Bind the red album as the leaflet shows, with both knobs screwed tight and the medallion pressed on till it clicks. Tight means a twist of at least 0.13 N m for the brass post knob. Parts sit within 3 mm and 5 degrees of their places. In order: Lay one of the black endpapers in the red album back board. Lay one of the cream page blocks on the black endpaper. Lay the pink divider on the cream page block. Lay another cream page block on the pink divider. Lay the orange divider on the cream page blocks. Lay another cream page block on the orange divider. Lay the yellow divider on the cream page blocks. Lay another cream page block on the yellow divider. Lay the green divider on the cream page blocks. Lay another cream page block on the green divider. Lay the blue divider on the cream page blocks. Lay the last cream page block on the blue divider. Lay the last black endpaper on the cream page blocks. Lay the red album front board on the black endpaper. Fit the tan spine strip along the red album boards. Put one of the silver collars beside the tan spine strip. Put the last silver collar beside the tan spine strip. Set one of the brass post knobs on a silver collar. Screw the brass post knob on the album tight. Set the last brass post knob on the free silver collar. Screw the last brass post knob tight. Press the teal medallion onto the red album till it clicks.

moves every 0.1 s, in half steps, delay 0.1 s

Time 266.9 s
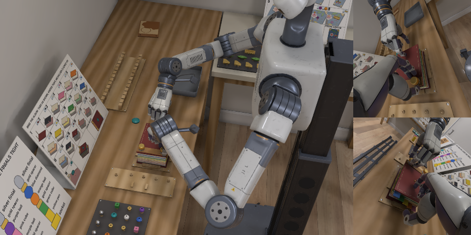C541 R502811599495598483474482405041t515508617i515586618m506543574r490540566l479539560e568775685 L503806561500600500531500405028t516475624i524432625m506432625r490460564l478460556e553782473

L500500502500384502500l500500502
L500500502500384502500
L500500502500384500500l501501502
L500500502500382500500
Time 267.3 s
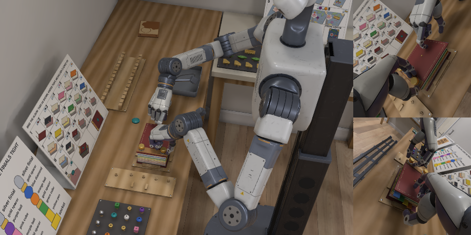C541 R502811599495598483474482405041t515508617i515586618m506543574r490540566l479539560e568775685 L503806561500600500584500445028t515475624i524432625m506432625r490460566l478460558e561792482

L500500502498384500500
L502500502498390500500
L502500502498398500500e520526638
L502498502498412500500t500496500i500504500m500504500e549518653
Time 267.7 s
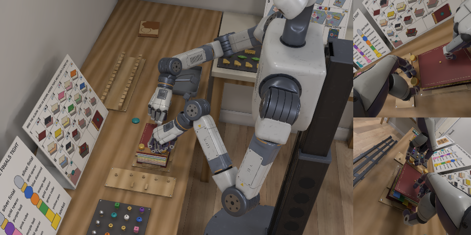C541 R502811599495598483474482405041t515508617i515586618m506543574r490540566l479539560e568775685 L503806561500600501598500519028t515475624i524432625m506432625r490460566l479461559e566802506

L504500502496446498500e548510619
L504502502496488498500t500496500m500504500
L500502500496542500500t500496500i500504500m500505500
L498502498500584500500t500497500i500504500
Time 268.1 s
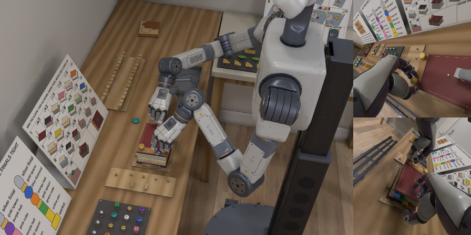C541 R502811599495598483474482405041t515508617i515586618m506543574r490540566l479539560e568775685 L503806561500600500584500554020t515471624i524436625m506435625r490460566l479461559e573804526

L500500498500610500500t500499500i500499500m499500500e496492379
L502500498500610500500t501491497i499502499m500502498r500500499l500500499
L502498500500574500500t501482494i499505498m500506497r500500497l500500497
L500498500502532500500t501477492i499509497m500509496l501500497
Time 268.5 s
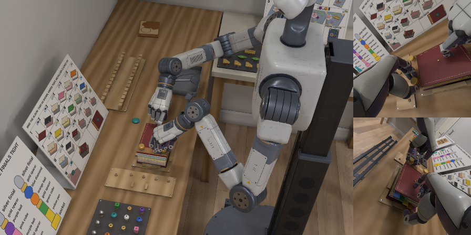C541 R502811599495598483474482405041t515508617i515586618m506543574r490540566l479539560e568775685 L503806561500600499600500495017t516470624i524438625m506438625r490460566l479461559e572803507

Lr500500497
Li499509497m499509496r500500497l501499498
Lt500479492l500500498
L498498500500524500500r500500497l500500498
